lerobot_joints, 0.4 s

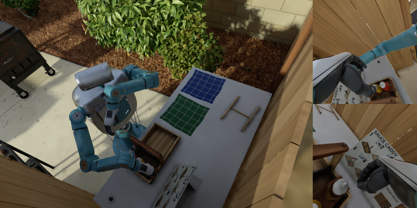R joints 69 32 -44 89 51 -82 17, 614 -186 179, -2 0 -100, 93 37 -2, 14, tips 15 31 124, 24 60 125, 6 60 125. L joints 119 -2 -64 89 92 -83 31, 359 -147 425, 1 0 -100, -40 92 0, 61, tips 15 -9 124, 21 -84 126, 4 -84 126. Torso joints 280. Base. Camera 977 -285 1330, -47 36 -81, 75 65 -15
{"right_j1.pos": 68.8, "right_j2.pos": 32.3, "right_j3.pos": -43.5, "right_j4.pos": 89.4, "right_j5.pos": 51.5, "right_j6.pos": -81.6, "right_j7.pos": 16.7, "right_grip.pos": 15, "right_thumb_x.pos": 15.2, "right_thumb_y.pos": 31.5, "right_thumb_z.pos": 124.4, "right_index_x.pos": 24.4, "right_index_y.pos": 60.4, "right_index_z.pos": 125.5, "right_middle_x.pos": 5.8, "right_middle_y.pos": 60.4, "right_middle_z.pos": 125.0, "left_j1.pos": 119.4, "left_j2.pos": -1.8, "left_j3.pos": -63.8, "left_j4.pos": 89.4, "left_j5.pos": 92.0, "left_j6.pos": -82.6, "left_j7.pos": 31.1, "left_grip.pos": 63, "left_thumb_x.pos": 15.2, "left_thumb_y.pos": -8.8, "left_thumb_z.pos": 124.4, "left_index_x.pos": 21.1, "left_index_y.pos": -84.5, "left_index_z.pos": 125.6, "left_middle_x.pos": 3.7, "left_middle_y.pos": -84.5, "left_middle_z.pos": 125.8, "t1.pos": 279.6, "forward.pos": 0.0, "left.pos": 0.0, "turn_left.pos": 0.0}

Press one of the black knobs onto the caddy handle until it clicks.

{"right_j1.pos": 77.9, "right_j2.pos": 21.3, "right_j3.pos": -45.9, "right_j4.pos": 89.2, "right_j5.pos": 48.6, "right_j6.pos": -91.2, "right_j7.pos": 25.7, "right_grip.pos": 0, "right_thumb_x.pos": 16.4, "right_thumb_y.pos": 46.5, "right_thumb_z.pos": 119.9, "right_index_x.pos": 22.9, "right_index_y.pos": 53.1, "right_index_z.pos": 123.2, "right_middle_x.pos": 5.5, "right_middle_y.pos": 53.5, "right_middle_z.pos": 122.3, "left_j1.pos": 119.4, "left_j2.pos": -1.8, "left_j3.pos": -63.8, "left_j4.pos": 89.4, "left_j5.pos": 92.0, "left_j6.pos": -82.6, "left_j7.pos": 31.2, "left_grip.pos": 63, "left_thumb_x.pos": 15.2, "left_thumb_y.pos": -8.6, "left_thumb_z.pos": 124.5, "left_index_x.pos": 21.0, "left_index_y.pos": -84.4, "left_index_z.pos": 125.7, "left_middle_x.pos": 3.7, "left_middle_y.pos": -84.3, "left_middle_z.pos": 125.8, "t1.pos": 279.6, "forward.pos": 0.0, "left.pos": 0.0, "turn_left.pos": 0.0}
